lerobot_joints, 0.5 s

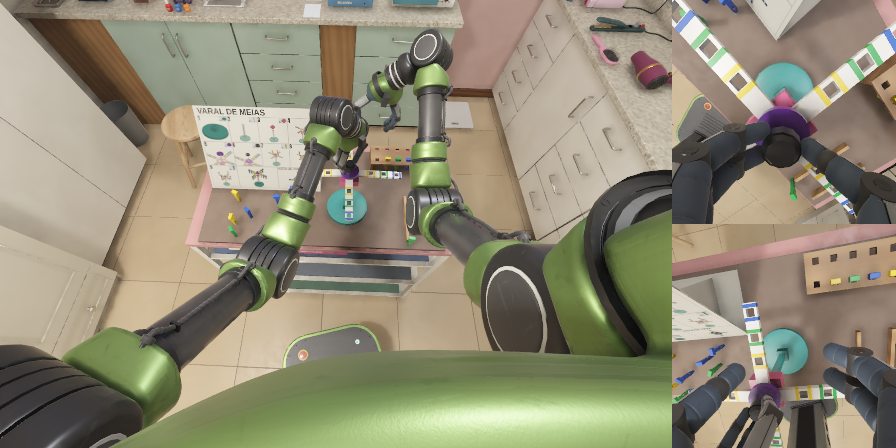R joints 13 36 84 50 -105 114, 675 -254 338, 9 13 -99, -29 -95 -15, 65, tips 0 -42 145, 12 41 147, -12 41 147. L joints -35 35 77 16 -75 156, 596 -169 273, 0 1 -100, 51 -86 -1, 25, tips 0 21 145, 12 -20 146, -12 -21 147. Torso joints 750. Base. Camera 96 -16 934, 43 -9 -90, -22 -98 0
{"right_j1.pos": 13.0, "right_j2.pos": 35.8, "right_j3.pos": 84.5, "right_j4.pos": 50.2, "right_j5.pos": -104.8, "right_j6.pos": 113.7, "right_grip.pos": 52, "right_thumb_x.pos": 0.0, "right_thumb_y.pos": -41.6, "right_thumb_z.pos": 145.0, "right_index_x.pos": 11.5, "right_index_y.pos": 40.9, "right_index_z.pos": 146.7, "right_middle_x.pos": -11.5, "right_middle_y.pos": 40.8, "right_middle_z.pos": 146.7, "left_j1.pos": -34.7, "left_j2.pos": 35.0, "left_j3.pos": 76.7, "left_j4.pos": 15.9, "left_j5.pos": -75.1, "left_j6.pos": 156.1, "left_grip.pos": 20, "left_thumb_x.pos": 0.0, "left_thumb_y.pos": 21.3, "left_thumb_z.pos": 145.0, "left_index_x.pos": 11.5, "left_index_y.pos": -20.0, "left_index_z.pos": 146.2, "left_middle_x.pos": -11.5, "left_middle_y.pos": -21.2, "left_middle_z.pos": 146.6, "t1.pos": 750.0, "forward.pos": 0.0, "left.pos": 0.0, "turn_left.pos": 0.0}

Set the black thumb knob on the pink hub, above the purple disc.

{"right_j1.pos": 13.0, "right_j2.pos": 35.9, "right_j3.pos": 84.4, "right_j4.pos": 50.2, "right_j5.pos": -104.8, "right_j6.pos": 113.7, "right_grip.pos": 52, "right_thumb_x.pos": 0.0, "right_thumb_y.pos": -42.3, "right_thumb_z.pos": 145.1, "right_index_x.pos": 11.5, "right_index_y.pos": 41.5, "right_index_z.pos": 146.6, "right_middle_x.pos": -11.5, "right_middle_y.pos": 41.4, "right_middle_z.pos": 146.7, "left_j1.pos": -34.4, "left_j2.pos": 34.7, "left_j3.pos": 75.4, "left_j4.pos": 17.0, "left_j5.pos": -73.8, "left_j6.pos": 154.7, "left_grip.pos": 8, "left_thumb_x.pos": 0.0, "left_thumb_y.pos": 12.5, "left_thumb_z.pos": 142.1, "left_index_x.pos": 11.5, "left_index_y.pos": -13.1, "left_index_z.pos": 144.3, "left_middle_x.pos": -11.5, "left_middle_y.pos": -12.4, "left_middle_z.pos": 143.8, "t1.pos": 750.0, "forward.pos": -0.1, "left.pos": -0.1, "turn_left.pos": 0.0}
